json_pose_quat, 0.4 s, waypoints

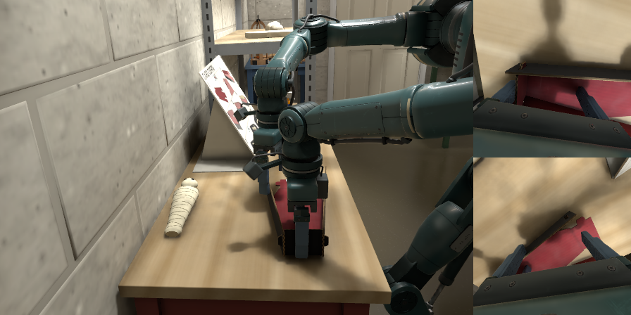R 502 -108 853, -1 -3 -100, -58 -81 3, 110. L 502 64 814, 1 -1 -100, -28 -96 0, 100. Base. Camera 699 631 1192, -14 -92 -35, -98 17 -5
{"right": {"position": [0.502, -0.108, 0.853], "rotation": [0.017, 0.952, -0.306, -0.001], "gripper": 0.110}, "left": {"position": [0.502, 0.064, 0.814], "rotation": [0.002, 0.990, -0.144, 0.004], "gripper": 0.100}, "base": [0.000, 0.000, 0.000]}

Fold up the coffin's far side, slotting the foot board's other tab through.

{"right": {"position": [0.504, -0.108, 0.861], "rotation": [0.022, 0.947, -0.320, -0.010], "gripper": 0.070}, "left": {"position": [0.503, 0.068, 0.812], "rotation": [-0.015, 0.991, -0.135, 0.006]}}
